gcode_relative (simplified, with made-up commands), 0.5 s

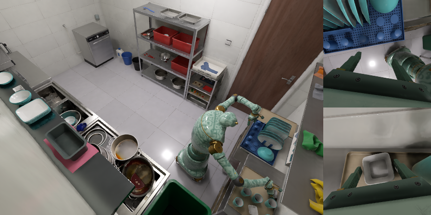R 720 -359 831, 61 -7 -79, -11 -99 1, 91. L 475 268 1029, 17 -18 -97, -71 -70 0, 88. Base. Camera -202 -1011 2499, -19 62 -76, 95 30 1

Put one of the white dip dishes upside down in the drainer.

T1 G91 G1 X0.5 Y-0.3 Z7.9 A0.0 B0.0 C0.0 S65.0
T2 G91 G1 X1.4 Y-3.8 Z-0.3 A-1.4 B0.4 C0.5 S87.9
